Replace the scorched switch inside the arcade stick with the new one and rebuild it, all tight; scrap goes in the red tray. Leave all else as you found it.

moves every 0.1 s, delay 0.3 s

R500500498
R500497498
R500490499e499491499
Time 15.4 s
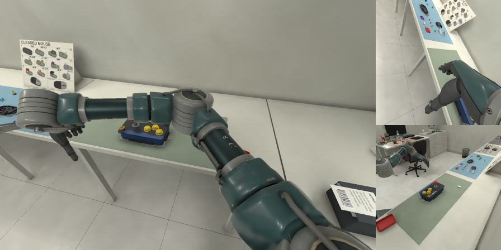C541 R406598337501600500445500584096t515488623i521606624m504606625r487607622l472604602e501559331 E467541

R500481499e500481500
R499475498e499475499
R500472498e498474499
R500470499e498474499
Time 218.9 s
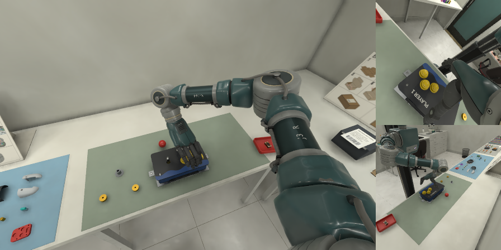C545 R498628340501600500558499418096t515471613i521622614m505622614r488623611l471619590e550556329 E480546

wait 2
R500500499t500501500
Rt500504503i501496504m500498502r499491504l500499501
Rt500509507i502490508m501493506r499456505l501478514
Rt500514509i502486509m501487509r501425481l505442512
Rt503512506i501487506m501487508r503434456l507426483
Rt500508503m501491505r503467454l506448455
Rr501492478l502480462
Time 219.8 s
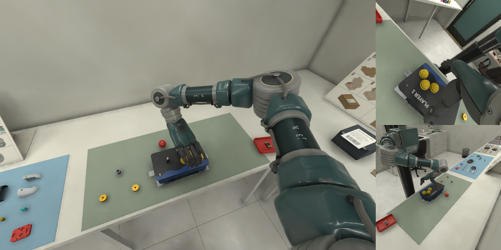C545 R498628340501600499557499418096t515475617i522618618m505620617r487606616l472613596e550556329 E480546

Rr500499495l500500484
Rr500500498l501500497
Rr500500498l501500498
Rr500500498l501500498
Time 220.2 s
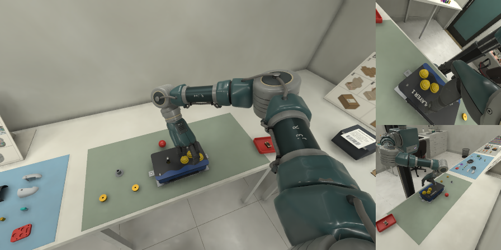C545 R498628340501600499557499418096t516488623i523605624m506607625r490540570l478538565e550556329 E480546

Rr500500498
Rl500500499
Rl500500499
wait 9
R497493497500497500500
R494486495500493500500t500508502i500493502m500497500
R487486492500487500500t500513502i500487502m500492500
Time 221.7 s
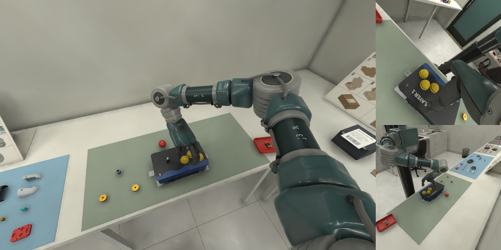C545 R498628340501600499557499418096t515488623i523605624m506606625r490540566l479539560e550556329 E480546

R482491489500481500500t500515501i500485501m500489500
R475495485500470500500t500511500i500489500m500488500e462471502
R470497482500460500500t500509500i500490500m500488500e455460499
R467498480501453500500t500511500i500489500m500488500e453466496
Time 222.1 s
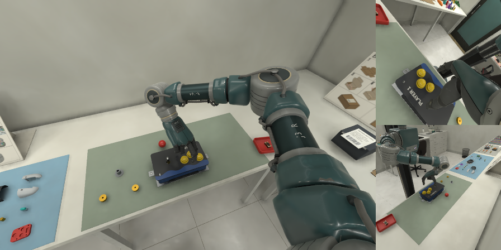C545 R495624338501600499568499426085t515498625i523595626m506601625r490540566l479539560e548554329 E480546

R468500479500450500500t500512500i500489500m500488500e461485496
R470501481500448500500t500510500i500489500m500488500e467489495
R472502482500448500500t500509500i500495500m500488500
R472503483500448500500t500502500i500496500m500495500
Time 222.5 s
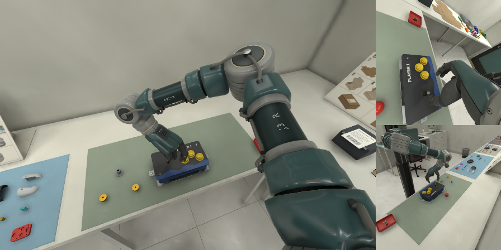C545 R483623331500600500597499475056t515512625i523580626m506585626r490540566l479539560e532542329 E480546

R472503483500448500500t500503500m500496500e483497496
R472504483500448500500t500506499i500495499m500497499r500500499l500500499e488498497
R473505483500448501500t500502500i500499500m500498500l501500500
R473506483500448501500l501500500
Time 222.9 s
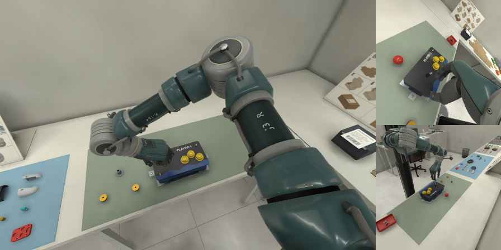C545 R472624324501600499588500548037t515520625i523572626m506573626r490540566l479539560e519538327 E480546

R472506483500448500500e503504502
R473507483500452500500e508513505
R476509485500457500500e511515506
R481512488500463501500e514520506
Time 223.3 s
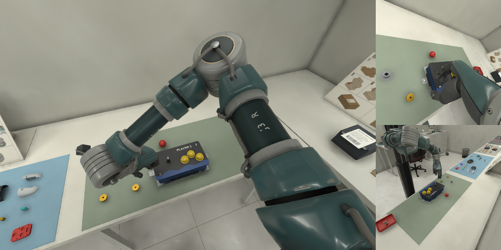C545 R460626318501600499532501595033t515523625i523571626m506571625r490540566l479539559e515537325 E480546

R487517492500468501500e516519506
R494524496500470501500e519516506
R498529499500470500500e519513505
R500527499500475500500
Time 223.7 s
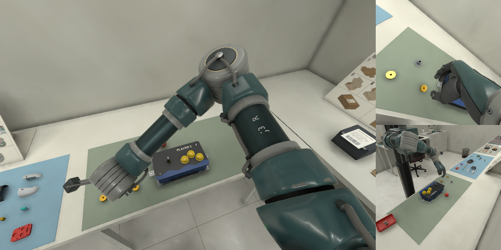C545 R451630312501600499473501596033t515523625i523571626m506571626r490540566l479539559e519542327 E480546

R500521500500483501500
R500511500500491501500
hold
hold
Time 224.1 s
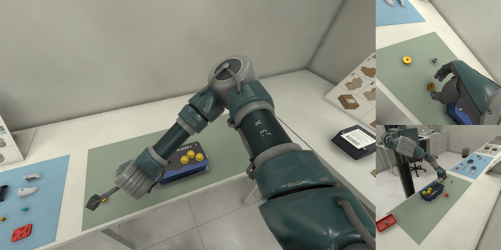C545 R450641311501600500439501579033t515523625i523571626m506571626r490540566l479539559e524548329 E480546

hold
R500506499
R500511499
R500513499
R499510500t500504500i500496500m500497500
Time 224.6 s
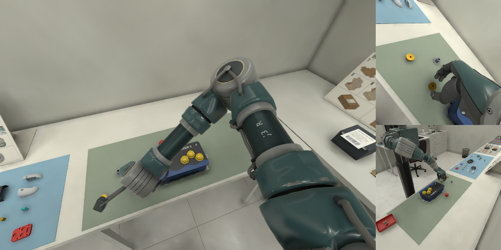C545 R451643311501600500435501576033t515523625i523571626m506571626r490540566l479539559e526550329 E480546

Rt500506500i500494500m500494500
R499501499t500506500i500494500
Rt500506500i500493500m500494500
Rt500505500i500494500m500494500
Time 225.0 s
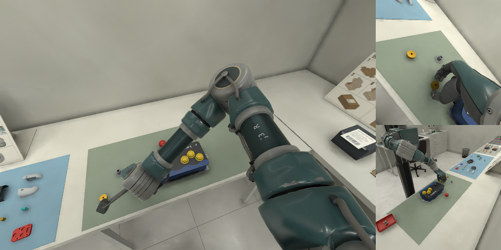C545 R451648311501600499435501576031t515524625i523570626m506570626r490540566l479539559e526554329 E480546

Rt500500499i500499499m500494499
Rt501505499i500496499m500499499
Rt501512497i500494498m500498498r500501499l500500499
Rt501515496i499493498m500497498r500500497l500500497
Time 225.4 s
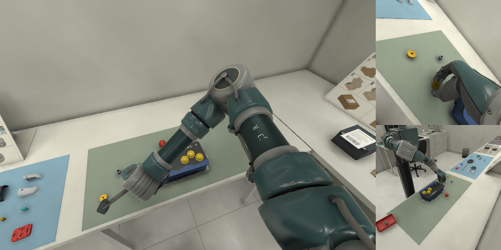C545 R451648312501600500435501576019t515529625i524563626m506563626r490540566l479539559e525554329 E480546

Rm500495498
Rr500500497l501500497
R500499499i499492498r500500497
R500495499r500500497l501501498
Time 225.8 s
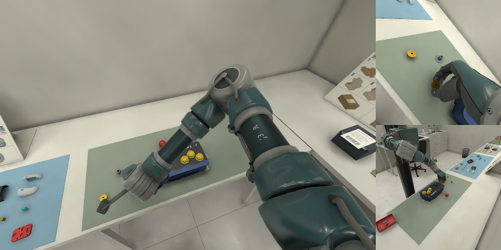C545 R451648311501600500435501576017t515530625i524562626m506562625r490540565l479539558e526554329 E480546

R501490500r500500497l500500498
R503481502
R508475505t502512497r500501497l500500498
R517469511
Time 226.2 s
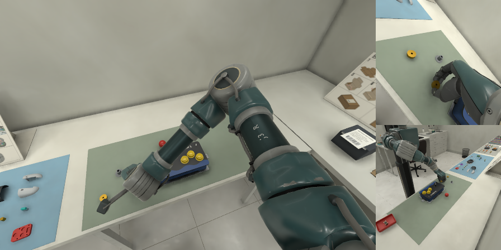C545 R451647311501600499435501576017t515530624i524562626m506563625r490540561l479539555e526553329 E480546

R525467518
R532469524r499501499l500501499
R537473527e558483491
R541480529499501499500t502513496m500494498r500501499l500501499e567499489
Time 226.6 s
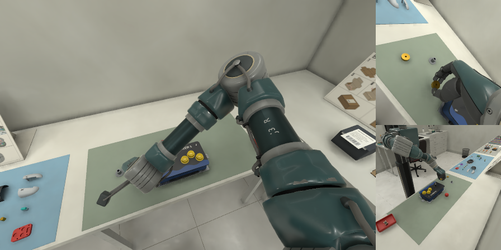C545 R454638314501600500435501576017t515530625i525562626m506562625r490540558l479540552e532546329 E480546

R543486530i498492497r500502499l500501499e567509485
R545493532t502514496i498491497e563515481
R545498532l500501500e558514477
R545502532e553515475
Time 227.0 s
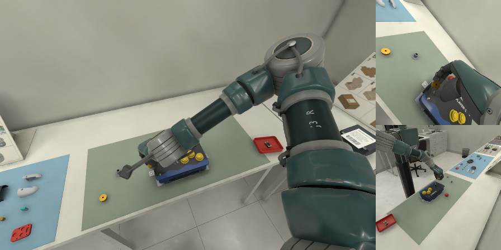C545 R469627325501600499435501576017t515530625i525562626m506562625r490541557l478541551e555538326 E480546

R544504531t502515496e544513475
R544505532t502516495m499494497e539513475
R542507530i498491497e532512477
R535507525501501500500t503516495
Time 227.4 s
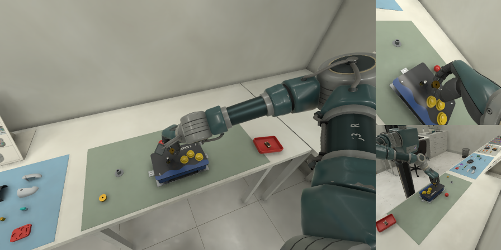C545 R487625339501600498436502576017t515530624i524562626m507562625r490543556l478542551e579544318 E480546

R527508519m500494498
R517510511
R509512506
R503508502
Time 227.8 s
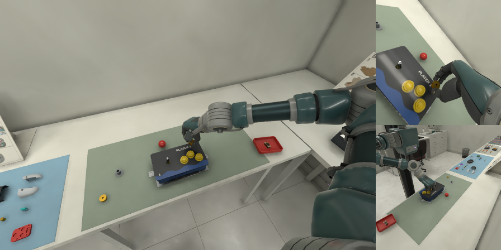C545 R504629351500600499436501577017t515530624i524562626m506562625r490543556l478542551e592549309 E480546

hold
hold
hold
R498500498t501516496i498490497
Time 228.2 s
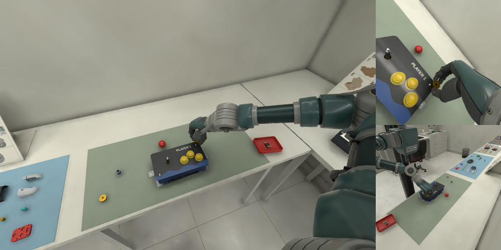C545 R509633355501600499436501577017t516530624i524562626m506562625r490543556l478542551e594551307 E480546

R497501497500499500500
R495501495
R495501495
R495502496
R497502497
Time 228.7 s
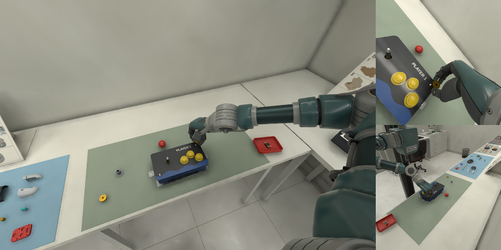C545 R508633355501600499436501577017t515530625i524562626m506562625r490543556l478542551e593551307 E480546

R499502498
R500502498
R500502499
R499502499
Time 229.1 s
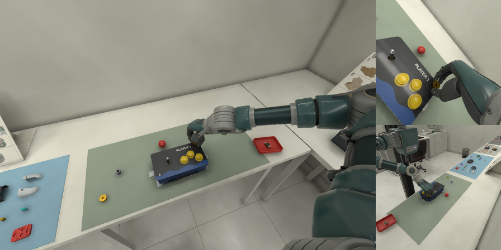C545 R507634354501600499436501576017t515530625i524562626m506562625r490543556l478542551e593551308 E480546

R499503499
hold
R499502498
R499502498
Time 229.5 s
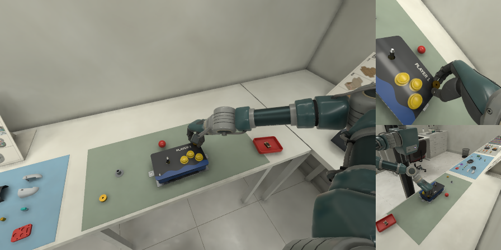C545 R507635354501600499436501576017t515530625i524562626m506562625r490543556l478542551e592552308 E480546

R499499499
R499499498
hold
hold
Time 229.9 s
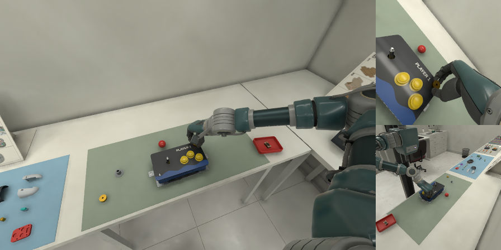C545 R507636354501600499436501577017t515531625i524562626m506562625r490543556l478542551e592552309 E480546

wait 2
R500500498500513500500
R499500498500528500500t502522492i498487496m500490496
R499500498500543499500t503526490i498485495m500488495
R499500498500553499500e470508523
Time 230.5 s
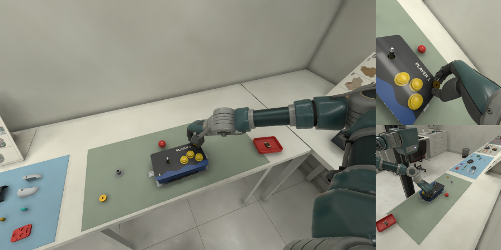C545 R507636354501600499436501577017t515531625i524562626m506562625r490543556l478542551e592552308 E480546

R499500498501560499500i497485494
R499500498501562499500
R499500499501562499500
R500499499500563499500
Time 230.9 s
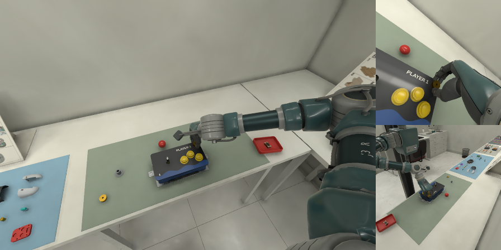C545 R507636354501600498484502599016t514532624i525562626m507563625r490543556l478542551e586555314 E480546

R500500498500563500500e455509517
R500500498500563499500e456492515
R500500498500562499500t505526490e456478513
R500499498500562499500e463480509
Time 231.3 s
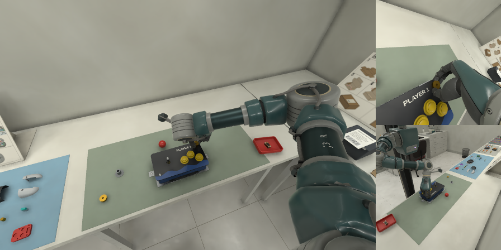C545 R507636354500600499565500576016t514531625i524562625m507562625r490543556l478542551e568561324 E480546

R500499498500562500500e475492505
R500499499500562500500
R500499498500562500500
R500499498500562500500
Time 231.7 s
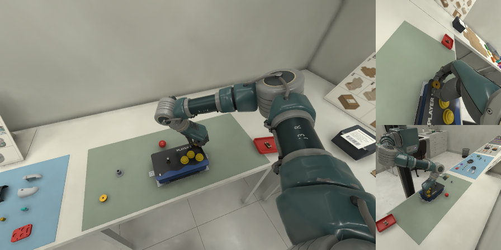C545 R508636354501600500600499498016t515531625i524562625m507562625r490543556l478542551e551555328 E480546

R500500498500561500500e514511497
R500500498501561501500
R500499498501562501500
R501500498500562501500
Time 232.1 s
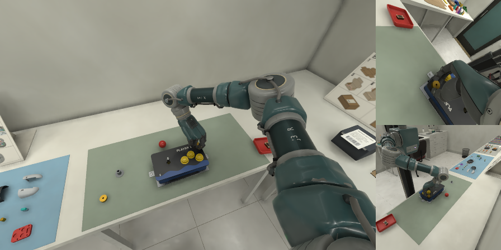C545 R508636354501600500562499421016t515531625i524562625m507562625r490543556l478542551e549559328 E480546

R501500498500562501500
R500500498501562500500
R500500498501562500500
R500500498501560501500
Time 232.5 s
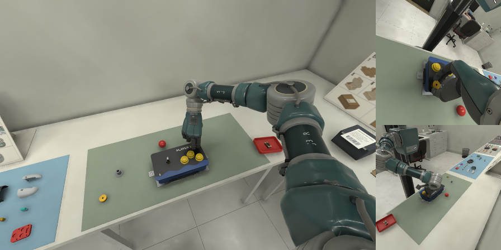C545 R507636354501600500479500402016t515531625i524562625m507562625r490543556l478542551e562561325 E480546

R500499498501552501500
R500499498501540501500t504522492i498489496m499491496
R500500498501523501500t502508498i499496499m500496499
R500499498501507500500t500499500i500501500m501500500
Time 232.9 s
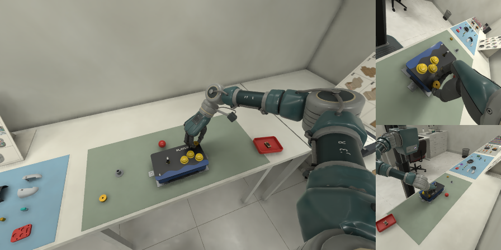C545 R507636354502600499412501453016t515531625i524562625m507562625r490543556l478542551e581561317 E480546

R499500498501489500500t500499500m500501500
R499500498501474500500t500498500i500501500m500501500
R500500498500458500500t500498500i500502500m500502500
R500500498500446500500t500495500i500505500m500505500r500500501l500500501
